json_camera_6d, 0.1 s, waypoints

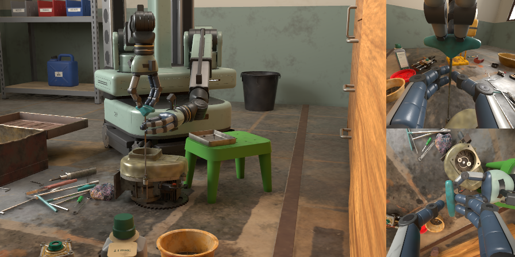R -149 -81 1467, 0 98 21, 73 -14 67, 20, tips 0 -20 145, 12 17 146, -12 16 146. L -147 -4 1489, -67 26 -70, -74 -14 66, 0, tips 0 9 146, 12 -8 147, -12 -9 146. Camera 585, 0 -98 -21
{"right": {"position": [-0.149, -0.081, 1.467], "rotation": [-0.686, -0.155, 0.711, 0.727, -0.143, 0.671], "gripper": 0.020, "thumb": [0.000, -0.020, 0.145], "index": [0.012, 0.017, 0.146], "middle": [-0.012, 0.016, 0.146]}, "left": {"position": [-0.147, -0.004, 1.489], "rotation": [-0.071, -0.956, -0.285, -0.740, -0.141, 0.658], "gripper": 0.000, "thumb": [0.000, 0.009, 0.146], "index": [0.012, -0.008, 0.147], "middle": [-0.012, -0.009, 0.146]}}

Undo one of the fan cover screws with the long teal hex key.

{"right": {"position": [-0.149, -0.094, 1.464], "rotation": [-0.158, -0.209, 0.965, 0.987, -0.031, 0.155], "gripper": 0.024, "thumb": [0.000, -0.021, 0.145], "index": [0.012, 0.020, 0.146], "middle": [-0.012, 0.021, 0.146]}, "left": {"position": [-0.147, -0.003, 1.489], "rotation": [-0.071, -0.956, -0.285, -0.740, -0.141, 0.658], "gripper": 0.000, "thumb": [0.000, 0.003, 0.143], "index": [0.012, -0.004, 0.145], "middle": [-0.012, -0.005, 0.145]}}
